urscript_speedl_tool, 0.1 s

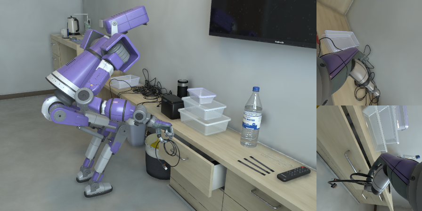R 73 652 1322, 41 82 -40, 79 -10 60, 0, tips 18 31 106, 20 46 106, 6 45 63, -10 43 56. L -244 370 2212, 97 23 -11, -1 -38 -92, 96, tips 15 12 123, 21 -106 124, 4 -106 125, -13 -107 122. Camera 1145, 1 32 95, 100 -2 0

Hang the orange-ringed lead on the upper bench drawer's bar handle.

speedl(in_tool([-0.003, 0.046, 0.020, 0.00, 0.00, 0.00]), a=5) # right
rq_move(255) # right
set_thumb([0.000, 0.000, 0.000]) # right
set_index([0.000, 0.000, 0.000]) # right
set_middle([0.000, 0.000, 0.000]) # right
set_ring([0.000, 0.000, 0.000]) # right
speedl(in_tool([0.000, 0.000, 0.000, 0.00, 0.00, 0.00]), a=5) # left
rq_move(0) # left
set_thumb([0.000, 0.000, 0.000]) # left
set_index([0.000, 0.000, 0.000]) # left
set_middle([0.000, 0.000, 0.000]) # left
set_ring([0.000, 0.000, 0.000]) # left
